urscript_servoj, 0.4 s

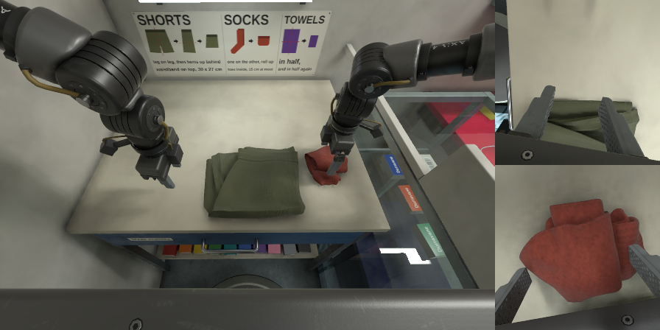R joints 107 29 -126 102 -61 10 75, 525 -253 181, -2 0 -100, -100 8 2, 110. L joints 122 23 -125 134 -56 2 -81, 410 189 255, 9 0 -100, 99 -9 9, 50. Torso joints 671. Base. Head 0 54. Camera 123 0 695, 58 0 -81, 0 -100 0
servoj([1.8594, 0.5055, -2.1978, 1.7761, -1.0564, 0.1673, 1.3053]) # right
rq_move(0) # right
servoj([2.1261, 0.3980, -2.1870, 2.3467, -0.9837, 0.0367, -1.4115]) # left
rq_move(139) # left
set_torso([0.671])
set_base([0.000, 0.000, 0.0000])
set_head([0.0006, 0.9510])

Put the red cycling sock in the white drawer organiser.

servoj([1.8242, 0.5038, -2.2016, 1.7679, -1.0412, 0.1359, 1.3018]) # right
servoj([2.1262, 0.3982, -2.1869, 2.3475, -0.9837, 0.0363, -1.4109]) # left
set_base([0.000, 0.000, 0.0002])
set_head([0.0018, 0.9505])
